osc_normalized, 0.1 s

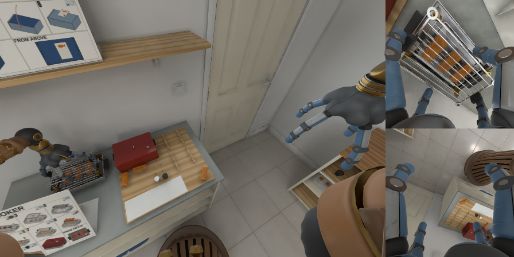R 355 -478 530, 0 0 -100, 0 100 0, 195, tips 0 -110 179, 109 0 179, 0 109 179, -109 0 179. L 581 659 132, 0 -1 -100, -94 -34 1, 140, tips 0 80 179, 122 0 173, 0 -80 179, -121 -1 173. Base. Camera 111 -8 905, 66 -8 -75, -12 -99 0

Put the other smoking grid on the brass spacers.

[0.000, 0.000, 0.000, 0.000, 0.000, 0.000, -1.00, 0.000, 0.000, 0.000, 0.000, 0.000, 0.000, 0.000, 0.000, 0.000, 0.000, 0.000, 0.000, 0.000, 0.000, 0.000, 0.000, 0.000, 0.000, -0.44, 0.000, 0.000, 0.000, 0.000, 0.000, 0.000, 0.000, 0.000, 0.000, 0.000, 0.000, 0.000, 0.000, 0.000, 0.000]
